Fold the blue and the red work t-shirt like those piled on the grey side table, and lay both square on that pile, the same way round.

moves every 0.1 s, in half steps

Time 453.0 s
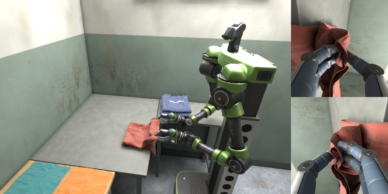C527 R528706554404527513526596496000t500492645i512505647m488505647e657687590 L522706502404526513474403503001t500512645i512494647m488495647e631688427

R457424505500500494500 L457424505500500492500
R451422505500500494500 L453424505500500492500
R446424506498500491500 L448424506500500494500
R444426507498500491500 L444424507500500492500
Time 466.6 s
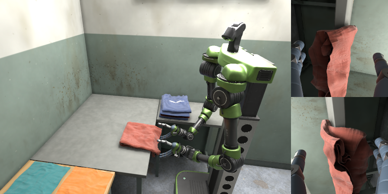C527 R536735552402517513517599498126t500425646i512574647m488574647e646691588 L530735500402517513483401502126t500575645i512426647m488426647e622692432

R504508499 L502508501
R502508499 L502508501
R502508501 L504508499
R502510501 L504508499
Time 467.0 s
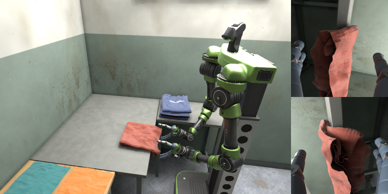C527 R536736552402517513517599498126t500425646i512574647m488574647e646691588 L530736500402517513483401502126t500575645i512426647m488426647e622692433

R504510501 L504510499
R504510501 L502510501
R504508499 L502510501
R502508499 L502508501
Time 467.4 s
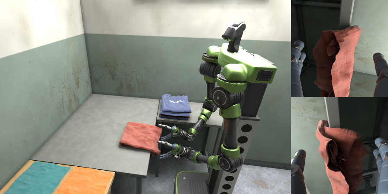C527 R536738552402517513517599497126t500425646i512574647m488574647e645692588 L531738500402517513483401502126t500575645i512426647m488426647e621693433

R502508499 L502508499
R502510499 L502508499
R502508501 L504510499
R502508501 L504510499
